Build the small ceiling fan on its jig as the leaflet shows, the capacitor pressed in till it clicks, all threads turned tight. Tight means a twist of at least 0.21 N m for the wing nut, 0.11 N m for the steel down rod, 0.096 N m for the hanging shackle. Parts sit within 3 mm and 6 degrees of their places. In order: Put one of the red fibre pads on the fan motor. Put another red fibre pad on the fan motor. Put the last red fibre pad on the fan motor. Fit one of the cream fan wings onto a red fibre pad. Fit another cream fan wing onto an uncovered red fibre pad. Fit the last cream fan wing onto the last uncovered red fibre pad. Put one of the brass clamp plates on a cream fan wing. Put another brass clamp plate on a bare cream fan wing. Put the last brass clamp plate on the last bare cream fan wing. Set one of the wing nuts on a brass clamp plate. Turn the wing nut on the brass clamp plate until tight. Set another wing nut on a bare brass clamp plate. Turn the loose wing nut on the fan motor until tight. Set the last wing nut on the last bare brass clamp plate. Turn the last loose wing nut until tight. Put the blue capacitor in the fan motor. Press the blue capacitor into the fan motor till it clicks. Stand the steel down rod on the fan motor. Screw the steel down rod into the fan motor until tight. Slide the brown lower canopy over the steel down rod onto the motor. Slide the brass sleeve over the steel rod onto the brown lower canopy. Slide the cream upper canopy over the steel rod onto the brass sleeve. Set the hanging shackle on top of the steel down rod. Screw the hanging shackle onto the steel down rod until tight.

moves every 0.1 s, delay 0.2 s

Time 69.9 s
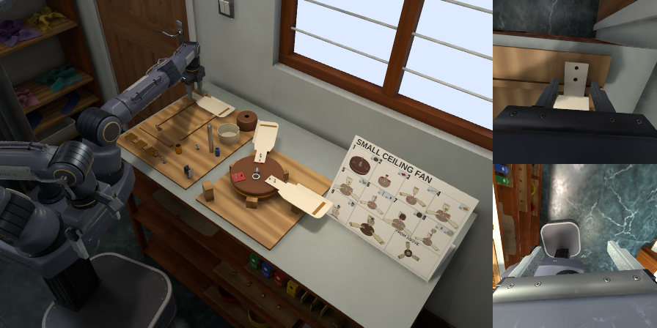C544 R413704401500600500460500408110e335645406 L439795672500600500566500575054e424720597

L499502499500500500460
hold
L499499499500500500460
hold
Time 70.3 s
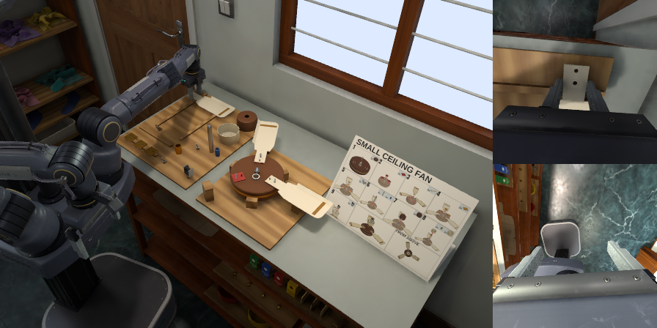C544 R413704401500600500460500408110e335645406 L439797673500600500566500575040e424721597

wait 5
L499491500
L499482499e503493498
L500469498
L503459494
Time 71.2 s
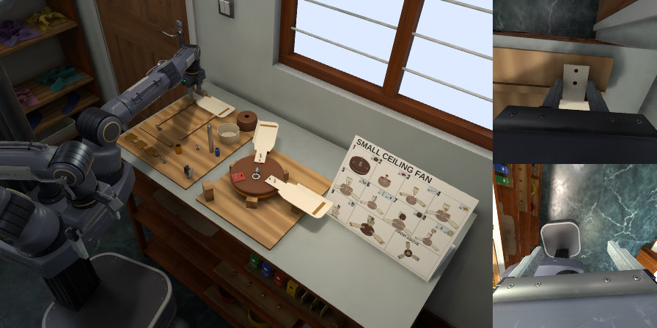C544 R413704401500600500460500408110e335645406 L439794673499600500566500575040e425719597

L512454484
L522456472
L532468461
L537481455e529475461
